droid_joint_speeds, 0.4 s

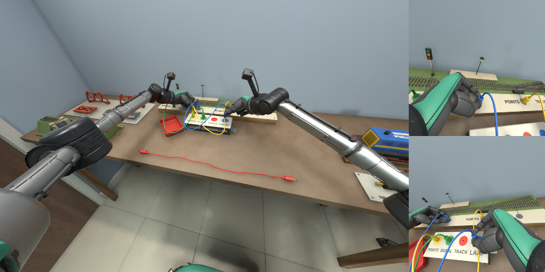R joints 78 20 -65 77 50 -47 84, 682 72 86, 6 76 -65, 98 -18 -11, 2, tips 11 34 124, 16 58 125, 7 45 65, -10 42 58, -22 41 53. L joints 84 34 -68 38 117 -43 9, 770 234 49, 10 -77 -63, -98 -17 6, 0, tips 11 -38 123, 17 -57 125, 7 -45 63, -10 -43 56, -22 -41 51. Torso joints 170. Base. Head 15 31. Camera 181 23 417, 70 22 -68, 25 -97 -6

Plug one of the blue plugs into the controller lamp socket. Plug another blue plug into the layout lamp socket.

[0.00, 0.01, 0.00, 0.03, -0.01, -0.01, 0.02, 1.00, 0.000, 0.000, 0.000, 0.000, 0.000, 0.000, 0.000, 0.000, 0.000, 0.000, 0.000, 0.000, 0.000, 0.000, 0.000, 0.03, 0.08, -0.03, 0.15, -0.05, 0.01, 0.12, 1.00, 0.000, 0.000, 0.000, 0.000, 0.000, 0.000, 0.000, 0.000, 0.000, 0.000, 0.000, 0.000, 0.000, 0.000, 0.000, 0.001, 0.000, 0.000, 0.000, 0.00, 0.00]
